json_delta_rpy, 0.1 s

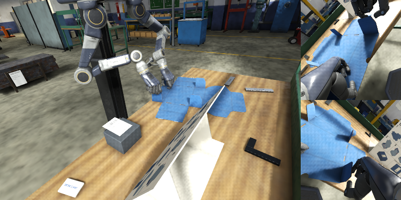R 310 -131 61, -10 3 -99, 95 -28 -11, 14, tips 17 25 106, 18 64 106, 6 43 74, -10 40 66, -22 39 60. L 324 70 0, -8 5 -100, -82 56 9, 17, tips 17 -24 107, 17 -68 107, 6 -44 74, -10 -40 66, -21 -39 60. Base. Camera 639 -868 521, -37 77 -53, 92 38 -8

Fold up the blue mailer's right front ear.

{"right": {"position": {"x": -0.1, "y": 8.4, "z": -2.6}, "rotation": {"roll": -0.1, "pitch": 0.1, "yaw": 7.8}, "grip": 0.15, "index": {"index_x": 0.0, "index_y": 1.4, "index_z": 1.3}}, "left": {"grip": 0.21}}
